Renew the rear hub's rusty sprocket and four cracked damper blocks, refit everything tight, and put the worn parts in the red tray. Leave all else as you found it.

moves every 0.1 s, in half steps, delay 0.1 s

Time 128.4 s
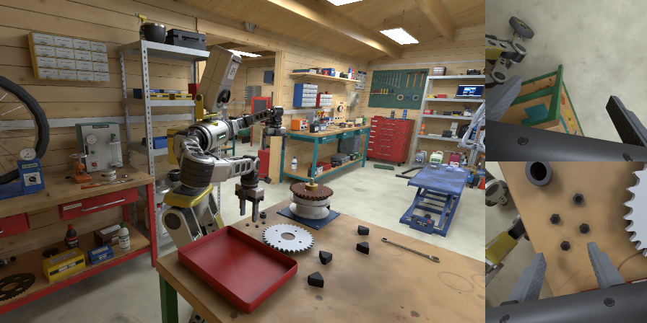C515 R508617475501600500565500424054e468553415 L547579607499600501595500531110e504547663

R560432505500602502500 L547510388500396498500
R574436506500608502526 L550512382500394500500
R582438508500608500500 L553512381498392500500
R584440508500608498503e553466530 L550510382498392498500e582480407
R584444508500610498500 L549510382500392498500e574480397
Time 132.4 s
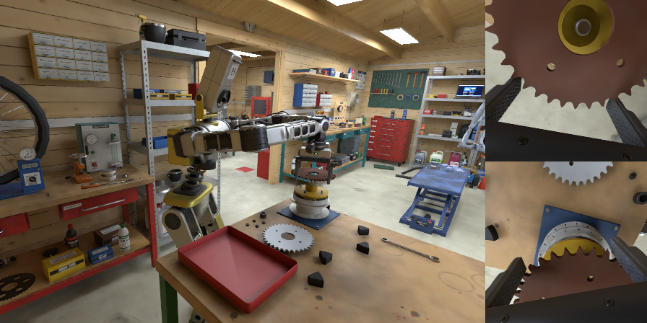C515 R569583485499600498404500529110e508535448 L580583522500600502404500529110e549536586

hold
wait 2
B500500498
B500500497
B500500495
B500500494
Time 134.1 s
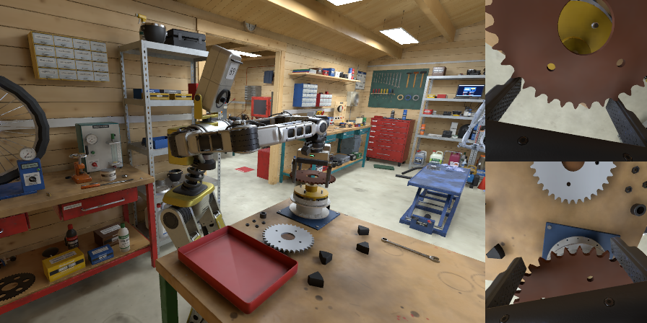C515 R564583475499600498407500537110e501535443 L578583511500600502407500536110e552536578

B500500484
B500500483
B500500483
B500500482
B500500482
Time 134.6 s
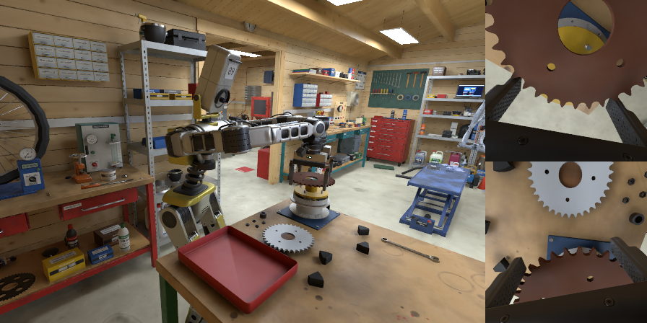C515 R559583468499600498409500542110e494535440 L575583504500600502409500542110e554536571

B500500482
B500500482
B500500482
B500500482
B500500483
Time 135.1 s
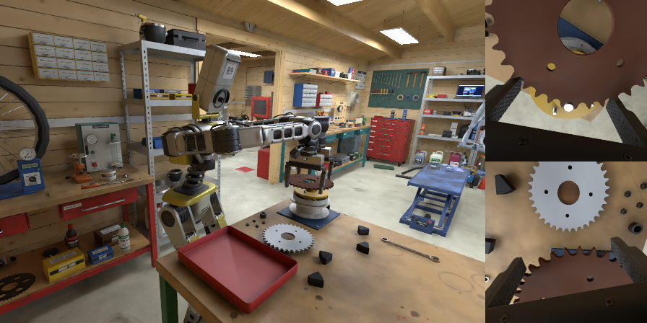C515 R554583461499600498412500548110e487535437 L572583495501600502412500548110e556536564

B500500483
B500500483
B500500483
B500500484
B500500485
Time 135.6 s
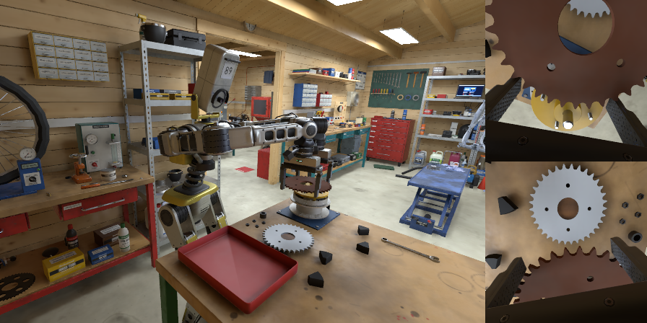C515 R548583454498600498416500554110e480535435 L569583487501600502415500553110e557536557

B500500486
B500500486
B500500487
B500500488
B500500490
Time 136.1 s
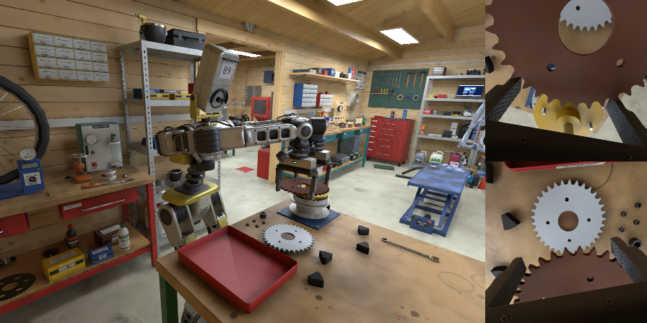C515 R543583449498600498419500558110e474535434 L566583481501600502418500558110e558536551

B500500491
B500500492
B500500492
B500500493
B500500495
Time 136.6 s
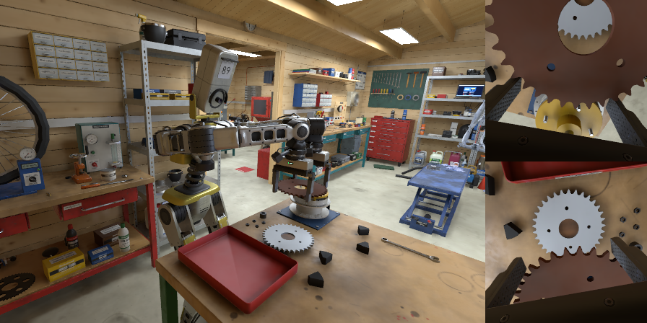C515 R540583446498600498421500561110e471535433 L564583477501600502420500561110e558536548

B500500497
hold
B500500499
B500500498
B500500496
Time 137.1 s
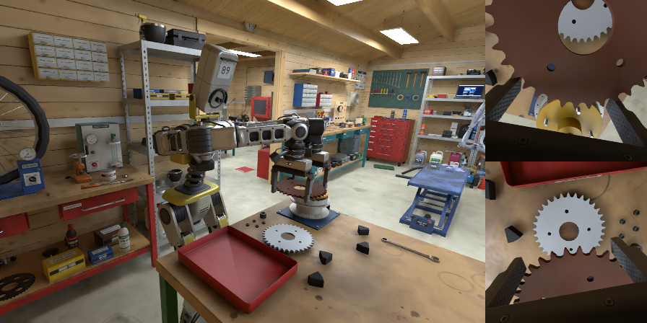C515 R539583445498600498421500562110e469535433 L563583476501600502421500562110e558536546

B500500494
B500500492
B500500489
B500500487
B500500485
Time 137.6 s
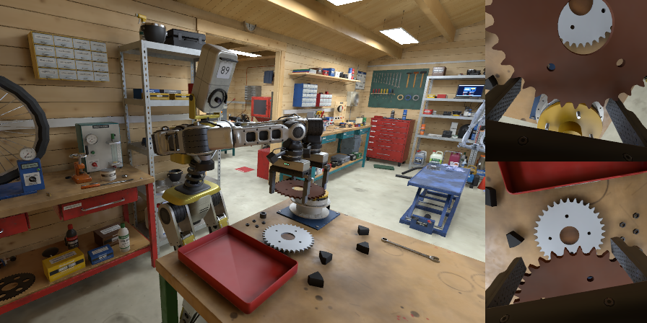C515 R537583443498600498423500564110e466535432 L561583473501600502423500564110e558536544

B500500484
B500500484
B500500483
B500500483
B500500484
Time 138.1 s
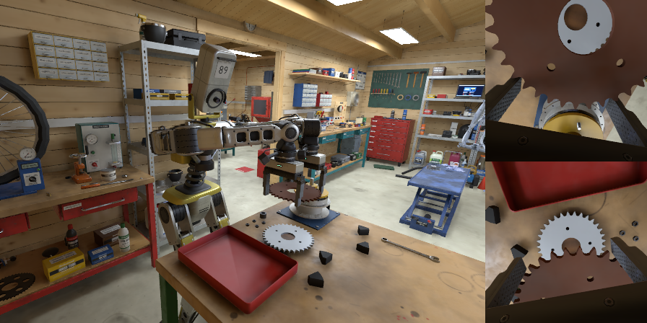C515 R530583438498600498427500568110e460535431 L557583466501600502427500568110e558536537

B500500485
R509492514 B500500486
B500500488
B500500490
B500500493
